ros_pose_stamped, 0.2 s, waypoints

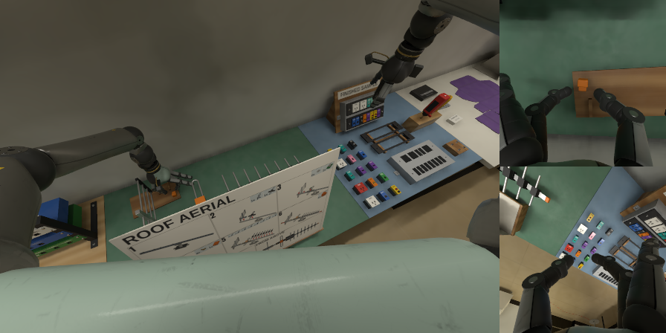R 631 -478 415, 0 0 -100, 86 -51 0, 27, tips 0 -23 145, 23 93 137, 0 21 146, -23 102 129. L 502 335 62, -18 -12 -98, -28 96 -6, 33, tips 0 26 145, 23 -102 129, 0 -25 147, -23 -101 131. Base. Camera 125 -5 848, 52 -4 -85, -7 -100 0
right_pose: {position: {x: 0.6311, y: -0.4784, z: 0.4152}, orientation: {x: 0.868, y: 0.497, z: -0.001, w: 0.002}}
right_gripper: {position: 0.0267}
right_thumb: {thumb_x: 0.0000, thumb_y: -0.0230, thumb_z: 0.1446}
right_index: {index_x: 0.0230, index_y: 0.0928, index_z: 0.1373}
right_middle: {middle_x: 0.0000, middle_y: 0.0214, middle_z: 0.1465}
right_ring: {ring_x: -0.0230, ring_y: 0.1022, ring_z: 0.1293}
left_pose: {position: {x: 0.5022, y: 0.3349, z: 0.0625}, orientation: {x: 0.136, y: -0.985, z: 0.046, w: 0.099}}
left_gripper: {position: 0.0334}
left_thumb: {thumb_x: 0.0000, thumb_y: 0.0264, thumb_z: 0.1453}
left_index: {index_x: 0.0230, index_y: -0.1024, index_z: 0.1293}
left_middle: {middle_x: 0.0000, middle_y: -0.0247, middle_z: 0.1468}
left_ring: {ring_x: -0.0230, ring_y: -0.1010, ring_z: 0.1307}
base: {forward: 0.0000, left: 0.0000, turn_left: 0.000}

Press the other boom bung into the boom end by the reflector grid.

right_pose: {position: {x: 0.6314, y: -0.4783, z: 0.4151}, orientation: {x: 0.868, y: 0.497, z: -0.001, w: 0.001}}
right_gripper: {position: 0.0268}
right_thumb: {thumb_x: 0.0000, thumb_y: -0.0231, thumb_z: 0.1445}
right_index: {index_x: 0.0230, index_y: 0.0974, index_z: 0.1331}
right_middle: {middle_x: 0.0000, middle_y: 0.0213, middle_z: 0.1465}
right_ring: {ring_x: -0.0230, ring_y: 0.1023, ring_z: 0.1292}
left_pose: {position: {x: 0.5020, y: 0.3350, z: 0.0601}, orientation: {x: 0.138, y: -0.984, z: 0.046, w: 0.099}}
left_gripper: {position: 0.0340}
left_thumb: {thumb_x: 0.0000, thumb_y: 0.0270, thumb_z: 0.1452}
left_middle: {middle_x: 0.0000, middle_y: -0.0248, middle_z: 0.1468}
left_ring: {ring_x: -0.0230, ring_y: -0.1030, ring_z: 0.1290}
base: {forward: 0.0000, left: 0.0001, turn_left: 0.000}
